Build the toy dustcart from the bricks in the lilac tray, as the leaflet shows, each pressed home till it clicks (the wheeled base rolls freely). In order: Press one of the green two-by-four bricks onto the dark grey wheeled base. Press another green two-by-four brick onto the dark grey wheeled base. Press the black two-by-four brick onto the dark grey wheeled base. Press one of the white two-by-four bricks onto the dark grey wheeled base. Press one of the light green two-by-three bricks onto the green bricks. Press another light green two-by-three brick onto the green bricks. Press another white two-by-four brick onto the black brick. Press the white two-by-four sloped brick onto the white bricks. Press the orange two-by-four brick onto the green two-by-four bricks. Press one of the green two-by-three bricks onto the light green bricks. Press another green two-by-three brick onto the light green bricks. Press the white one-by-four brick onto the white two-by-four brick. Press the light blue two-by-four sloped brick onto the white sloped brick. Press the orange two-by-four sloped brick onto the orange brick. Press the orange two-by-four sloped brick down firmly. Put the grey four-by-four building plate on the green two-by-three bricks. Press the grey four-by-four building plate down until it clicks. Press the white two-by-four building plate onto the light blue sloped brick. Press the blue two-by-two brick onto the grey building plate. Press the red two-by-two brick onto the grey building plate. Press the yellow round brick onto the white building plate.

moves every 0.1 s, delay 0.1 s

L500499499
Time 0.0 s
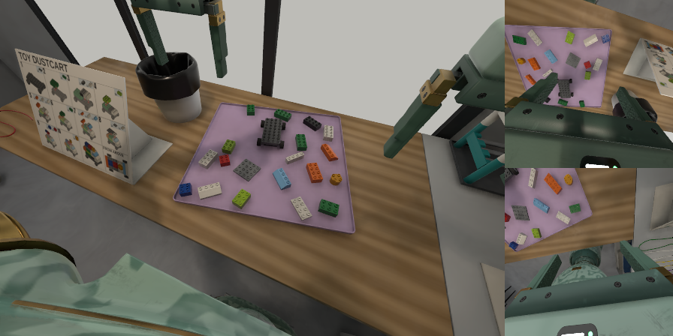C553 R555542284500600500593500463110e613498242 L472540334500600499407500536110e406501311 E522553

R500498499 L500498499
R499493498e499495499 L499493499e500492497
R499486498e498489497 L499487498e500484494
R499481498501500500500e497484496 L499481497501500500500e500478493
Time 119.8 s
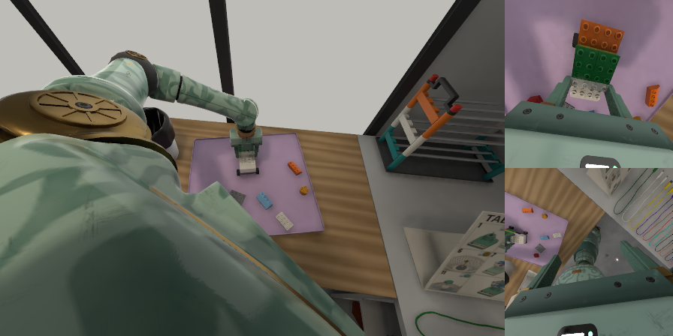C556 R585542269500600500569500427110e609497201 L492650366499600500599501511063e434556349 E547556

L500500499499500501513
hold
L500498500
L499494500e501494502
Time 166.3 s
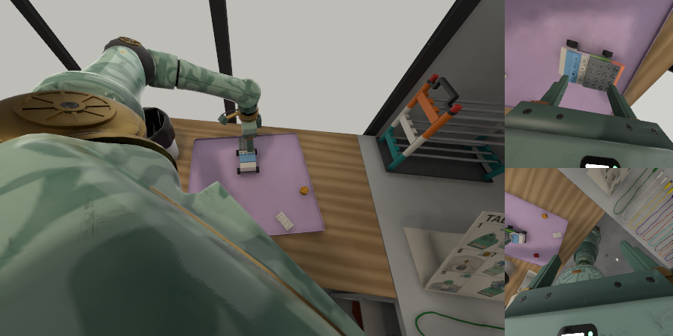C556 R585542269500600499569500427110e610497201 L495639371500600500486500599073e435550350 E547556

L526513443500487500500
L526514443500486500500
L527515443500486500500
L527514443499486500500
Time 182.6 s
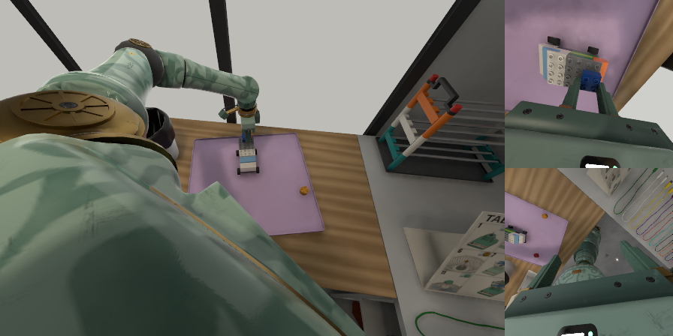C556 R585542269500600499569500427110e609497201 L493642382500600501490499599031e439552351 E547556

L500501500
L500503500
L500506499
L500507499
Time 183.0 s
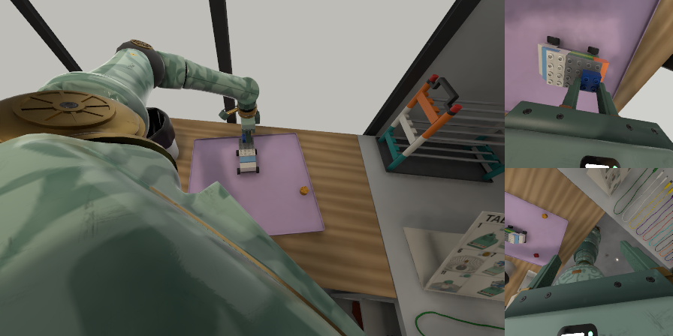C556 R585542269500600500569500427110e610497201 L493643383500600501490499599031e439552351 E547556

L500509500500500500500
hold
hold
L499505499
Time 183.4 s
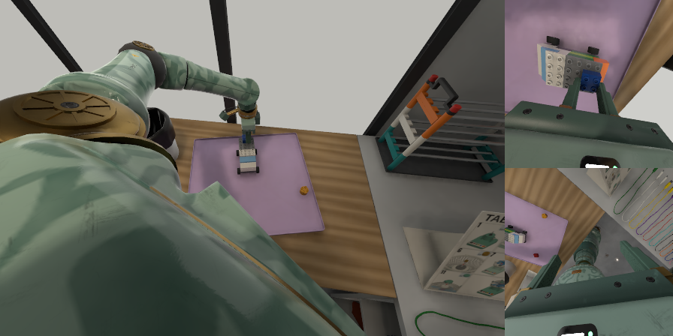C556 R585543269500600500569500427110e610497202 L493643383500600501490499599031e440553352 E547556

L499502499
L500501500
hold
hold
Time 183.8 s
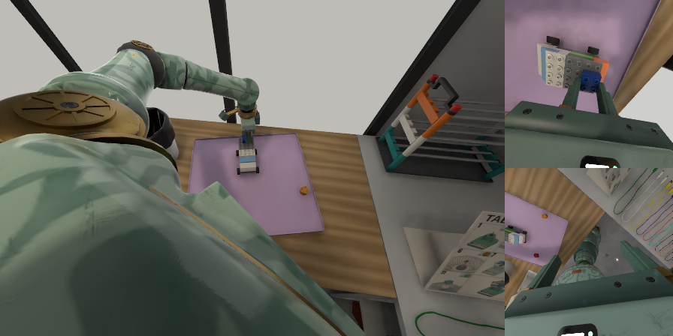C556 R585542269500600499569500427110e610497201 L493643382500600501490499599031e439553351 E547556

hold
hold
L500500500500500500513
hold
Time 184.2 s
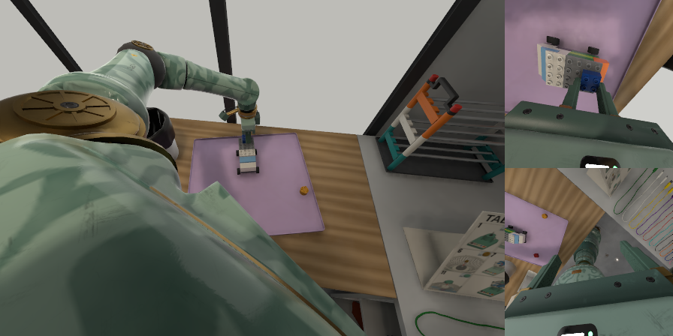C556 R585542269500600500569500427110e610497201 L493643382500600501490499599031e439553351 E547556

L500498500
L500494500
L499484500
L498477496
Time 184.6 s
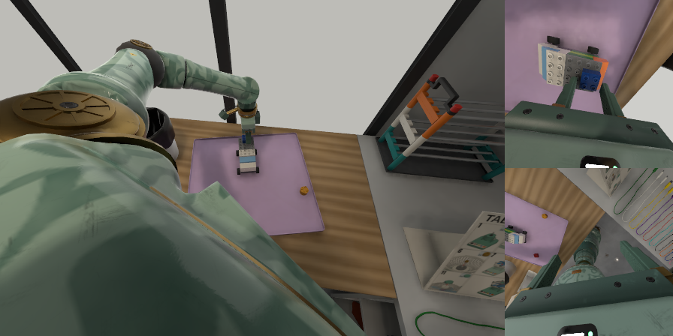C556 R585542269500600499569500427110e609497201 L493642382500600501490499599044e439552351 E547556

L490480483500497500500
L481490467500494500500
L474504456500491500500
L471516450499489500500
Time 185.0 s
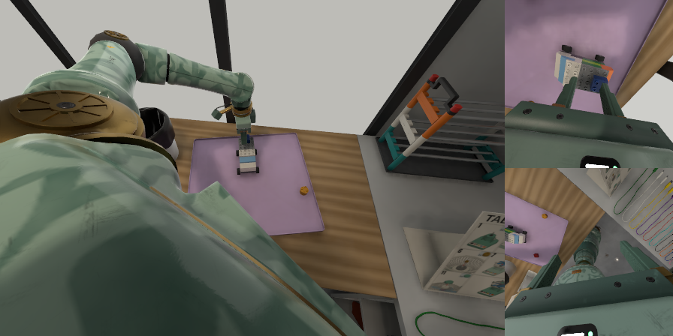C556 R585542269500600499569500427110e609497201 L488635373500600502484498599044e430548349 E547556

L470522448499487500500
L469523448499486500500
L470523448499487500500
L471524449499487500500
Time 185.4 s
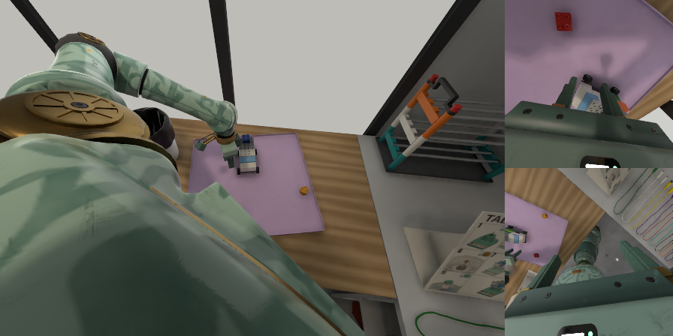C556 R585542269500600499569500427110e609497201 L475644351500600501465499594044e419546344 E547556

L472527450499488499500
L474530454500490499500
L482527468500493500500e504510501
L491521485
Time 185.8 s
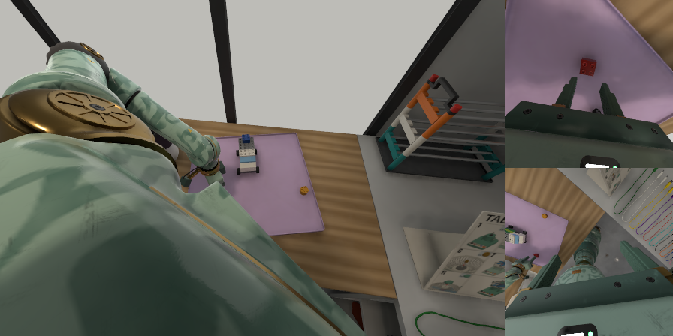C556 R585542269500600499569500427110e610497201 L464656330500600500450500587044e415548341 E547556

L497513496500499500500
L499507499
hold
hold
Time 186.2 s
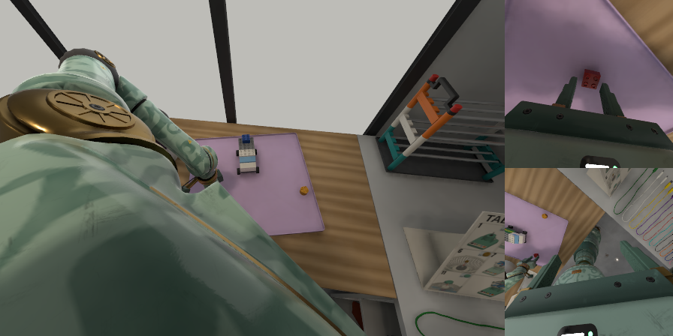C556 R585542269500600499569500427110e609497201 L462661328500600500448500586044e418552341 E547556

hold
hold
L500500500
hold
L500500500
hold
L500500500
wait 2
L499503501
